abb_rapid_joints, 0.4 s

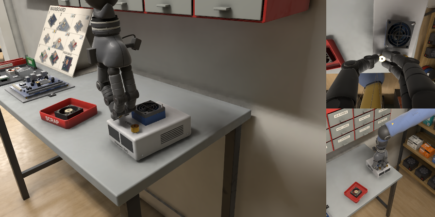R joints -28 130 11 120 -52 18 -101, 609 -498 857, 1 0 -100, -47 -88 -1, 6, tips 0 -15 176, 15 14 177, -15 14 178. Torso joints 537. Base. Camera 96 -845 1140, 83 36 -43, 38 -92 -5
MoveAbsJ [-28.2,129.9,10.9,120.3,-52.4,18.0,-101.0], vmax, fine, tool0;
g_MoveTo 5.9;
Set_thumb [0.0,-14.8,176.2];
Set_index [15.2,13.8,177.4];
Set_middle [-15.2,13.6,177.7];
Set_torso [537.0];
Set_base [0.0,0.0,0.0];

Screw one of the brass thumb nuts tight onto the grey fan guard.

MoveAbsJ [-23.4,132.1,8.4,118.7,-52.7,23.1,-121.4], vmax, fine, tool0;
g_MoveTo 0.0;
Set_thumb [0.0,-10.1,174.6];
Set_index [15.2,10.9,176.7];
Set_middle [-15.2,9.9,176.8];
